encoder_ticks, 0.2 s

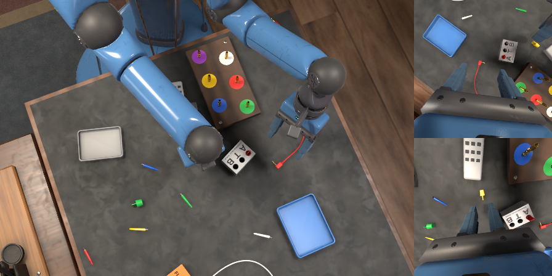R joints -50 44 47 3 -98 17, 431 236 62, -12 -8 -99, -55 84 0, 26. L joints 47 0 121 26 -108 110, 391 436 119, 43 -17 -89, -54 -84 -10, 70. Torso joints 686. Base. Camera 668 289 1293, -22 -3 -98, -14 99 0
1482,2547,2582,2083,929,2239,26,2587,2052,3422,2343,814,3295,70,686,0,0,2048

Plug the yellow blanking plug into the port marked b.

1482,2546,2573,2083,940,2239,26,2587,2052,3422,2343,815,3295,70,686,0,0,2048
